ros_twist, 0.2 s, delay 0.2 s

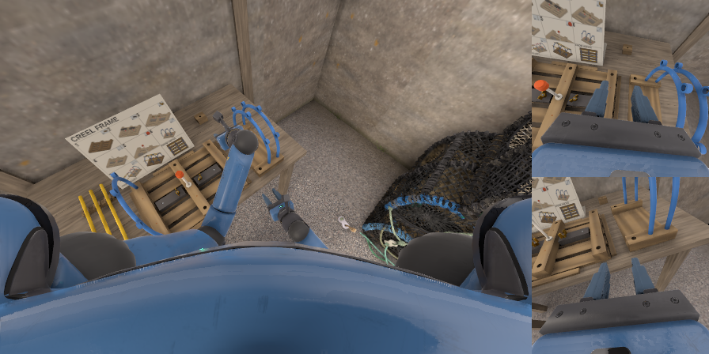R 393 -16 114, 79 45 -42, 50 -87 0, 40. L 577 172 297, 64 50 -59, 62 -79 0, 42. Base. Head 0 63. Camera 93 -1 874, 45 0 -89, 0 -100 0

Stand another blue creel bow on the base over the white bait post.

right_twist: {linear: {x: 0.000, y: 0.000, z: 0.000}, angular: {x: 0.00, y: 0.00, z: 0.00}}
right_gripper: {position: 0.040}
left_twist: {linear: {x: 0.184, y: -0.151, z: 0.004}, angular: {x: 0.02, y: -0.03, z: 0.07}}
left_gripper: {position: 0.042}
cmd_vel: {linear: {x: 0.000, y: 0.000}, angular: {z: 0.00}}
head: {pan: 0.00, tilt: 0.00}
